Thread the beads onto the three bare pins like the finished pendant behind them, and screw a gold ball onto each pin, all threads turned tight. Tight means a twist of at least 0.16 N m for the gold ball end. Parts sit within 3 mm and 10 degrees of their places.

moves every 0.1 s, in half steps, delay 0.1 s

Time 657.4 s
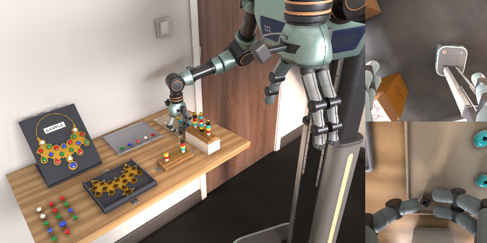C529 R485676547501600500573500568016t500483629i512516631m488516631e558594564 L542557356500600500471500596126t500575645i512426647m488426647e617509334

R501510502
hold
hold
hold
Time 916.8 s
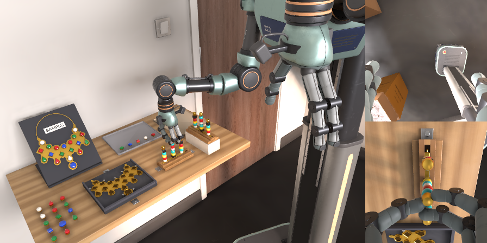C529 R478657494500600500565500424000t500489629i512514632m488498626e553603517 L542557355500600500471500596126t500575645i512426647m488426647e617509334

R499500506500542500500
R501502504501540502500
R502500503501526502500i500479487m500495496
Ri500480488
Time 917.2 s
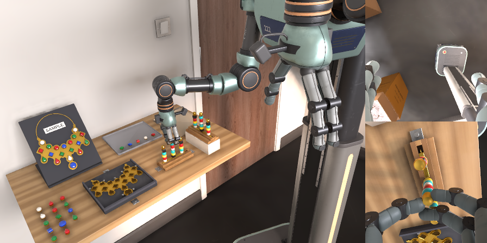C529 R477657495500600501543501410000t500490629i512514632m488498627e553603518 L542557355500600500471500596126t500575645i512426647m488426647e617509334

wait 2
Rt500508495i500489495m500497498
R502500503t500500501i500499500m500499500
Rt500498500i500501500m500502500
Rt500497500i500503500m500503500
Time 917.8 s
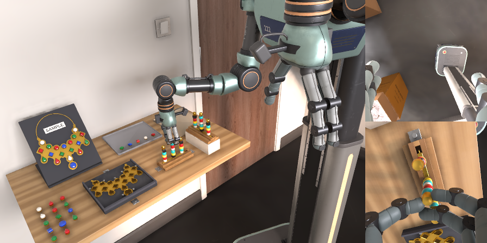C529 R477657495500600501541501409000t500489630i512514632m488498627e553603517 L542557355500600500471500596126t500575645i512426647m488426647e617509334

Rt500496500i500503500m500504500
Rt500492500i500507499m500513501
Rt500494500m500515503
Rt500497500i500503499m500513503
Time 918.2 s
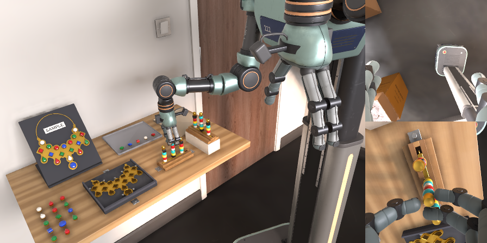C529 R477657495500600501541501409016t500482630i512520632m488509628e553603518 L542557355500600500471500596126t500575645i512426647m488426647e617509334

Ri500498499
Ri500496499m500504501
Rm500502501
hold
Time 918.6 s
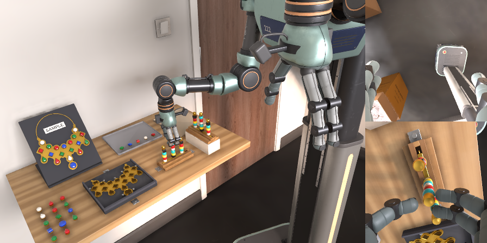C529 R477657495500600501541501409019t500481630i512519631m488516630e553603518 L542557355500600500471500596126t500575645i512426647m488426647e617509334

hold
R501482502498504501500i500499500
R501464502498516501500
R504458505499548498500
R509460508499582498500
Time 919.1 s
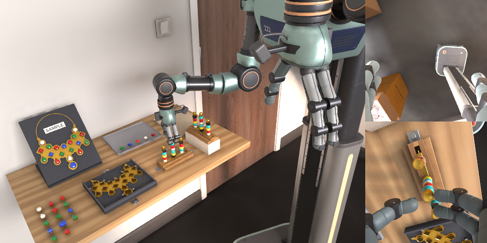C529 R477654495500600500536500407018t500481630i512517630m488516630e553603518 L542557355500600500471500596126t500575645i512426647m488426647e617509334

R515466513500598500500
R522476518500602500500
R526494520500604500500
R527510522500604500500
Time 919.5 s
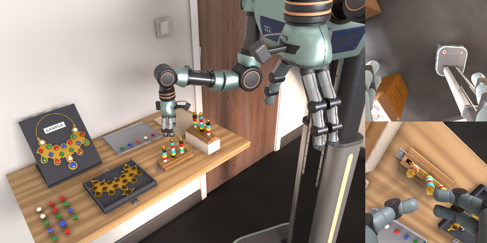C529 R480647497500600500472500404018t500481630i512517630m488516630e555604519 L542557355500600500471500596126t500575645i512426647m488426647e617509334

R526522520500604500500
R523528520500604500500
R521532517500604500500
R517530515500598500500
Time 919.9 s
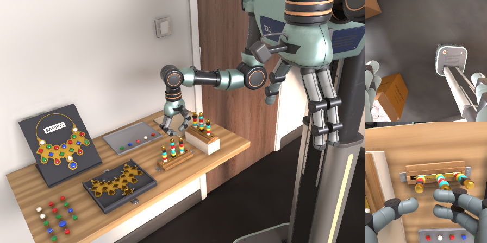C529 R485651501500600500414500449018t500481630i512517630m488516630e560604524 L542557355500600500471500596126t500575645i512426647m488426647e617509334

R513522510500572500500
R508512507500542500500
R504504505498516501500
hold
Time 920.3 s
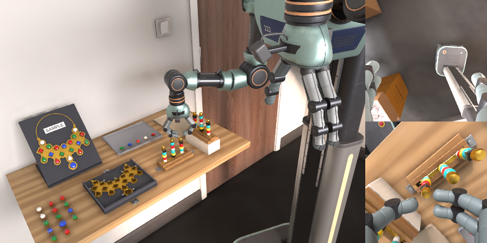C529 R488656502500600500400500499018t500481630i512517630m488516630e563604526 L542557355500600500471500596126t500575645i512426647m488426647e617509334

R502498503500500500500
R501498502
hold
R501500502
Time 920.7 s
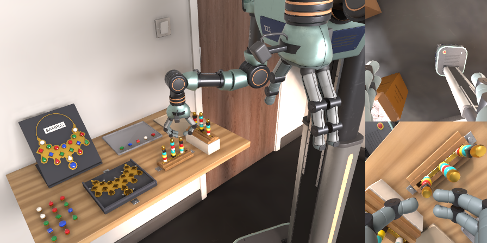C529 R488656503500600500400500501018t500481630i512517630m488516630e563604526 L542557355500600500471500596126t500575645i512426647m488426647e617509334

R501508502
R501516502
R501520502
R501518502
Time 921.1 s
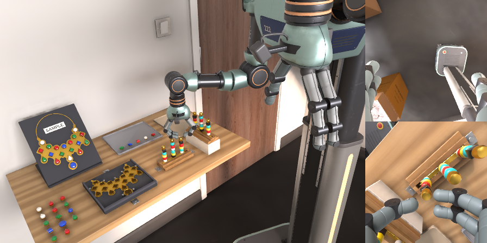C529 R488658503500600500400500501018t500481630i512517630m488516630e564604526 L542557355500600500471500596126t500575645i512426647m488426647e617509334

R502512503
R502506503
hold
hold
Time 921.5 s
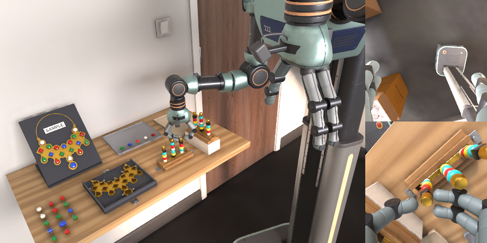C529 R488661503500600500400500501018t500481630i512517630m488516630e564604526 L542557355500600500471500596126t500575645i512426647m488426647e617509334

hold
Rt500505499i500495500m500495500
hold
Rt500505500i500495500m500495500
Rt500504500i500501500m500495500
Rt500498500m500495500
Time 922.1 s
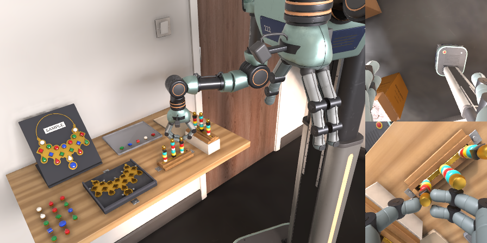C529 R488661503500600500400500501010t500486630i512513631m488512631e564604526 L542557355500600500471500596126t500575645i512426647m488426647e617509334

Rm500495500
Rm500495500
Rt500504498i500497498m500499498
Rt500511495i500491496m500495496
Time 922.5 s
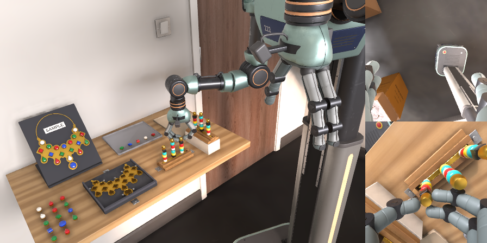C529 R488661503500600500400500501010t500484629i512515631m488506631e564604526 L542557355500600500471500596126t500575645i512426647m488426647e617509334

Rt500505500i500495500m500498500
Rt500502499i500498499m500499500
Rt500507496i500493496m500496498
Rt500512491i500488492m500491494
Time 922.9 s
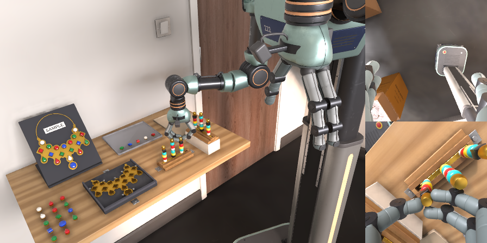C529 R488661503500600500400500501003t500488629i512514630m488503629e564604526 L542557355500600500471500596126t500575645i512426647m488426647e617509334

Rt500513491i500487492m500491494
Rt500514491i500485492m500492496
Ri500484492
hold
Rt500514491m500494497
Ri500483491m500494496
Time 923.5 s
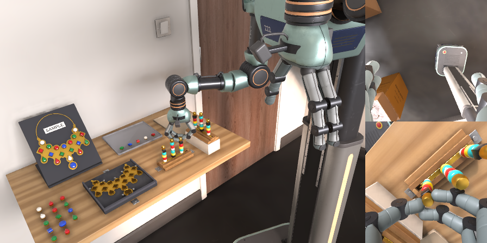C529 R488661503500600500400500501000t500490629i512515631m488498627e564604526 L542557355500600500471500596126t500575645i512426647m488426647e617509334

R501500502500510500500
R503500500500526500500
R504500499500536500500
R504500499500540500500
R503500500500532500500
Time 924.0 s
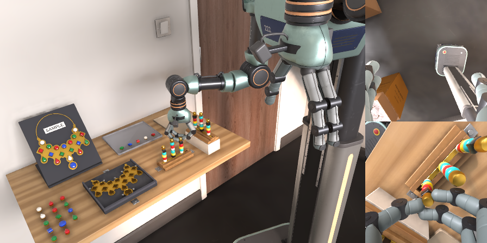C529 R488661502500600500401500517000t500490629i512515631m488497627e564604526 L542557355500600500471500596126t500575645i512426647m488426647e617509334

hold
hold
hold
R503500500500518500500
